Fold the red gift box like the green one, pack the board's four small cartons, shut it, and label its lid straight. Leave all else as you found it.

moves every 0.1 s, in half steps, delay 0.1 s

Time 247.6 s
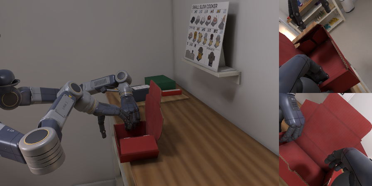C516 R469607503523596514586474544091t515493624i521600625m504598626r488596623l472596606e432579411 L477627553502600493482507598007t515468625i521445626m504445626r488443622l472441609e403597599

R528496431527452468500i500504499r500508499e384592395 Lt503471488i499513494m501506496
R535504452525462475500r500504500l500504498e411568436 Lt503470486i499514493m501507496r501505498l501502499
R536504470522472480500t500499500e444528465 Li499517493m500508497r501506497l501502499
R534510479518476483500e464520480 L499500502
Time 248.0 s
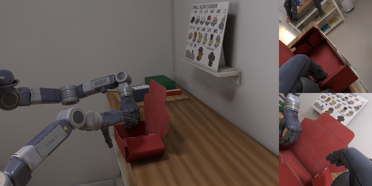C516 R475606491534585540560448561096t515488623i521606624m504606625r488607622l472604602e409595388 L477627552502600493482507598003t516464624i520445625m505446625r488447622l473447609e403597599

R535508477517478485500e478556502 Li499518492r500504498
R539508476519476485500e488610532
R539510476520472482500e495636563
R540512477522470480500e506622581
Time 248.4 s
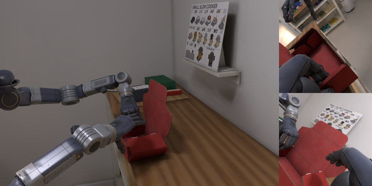C516 R484608486534574557543433561096t515488623i521606624m504606625r488607622l472604602e403608388 L477627553502600493482507598003t517464624i523445625m504447625r487448621l473448609e403597599

R534512479520474482500e514582573
R516508490510484489500e513538542
Re505510513
R496498501500500498500
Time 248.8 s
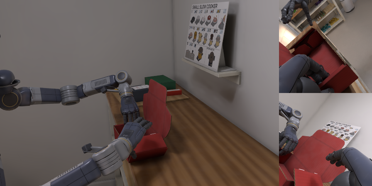C516 R490609483531564570526423558096t515488623i521606624m504606625r488607622l472604602e405627402 L477627552502600493482507598003t517464624i523445625m504447625r487448621l473448609e403597599

Lt500472487
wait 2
R498498500
R499498502
hold
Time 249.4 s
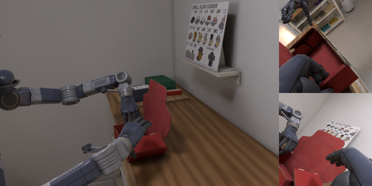C516 R489609483531564570526423558096t515488623i521606624m504606625r488607622l472604602e405627402 L477627553502600493482507598003t517464624i523445625m504447625r487448621l473448609e403597599

hold
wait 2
Lt499472487i496518491r501504498
Ri499500500m500492500r500497500
Ri497500500m500470494r500475500l501490505
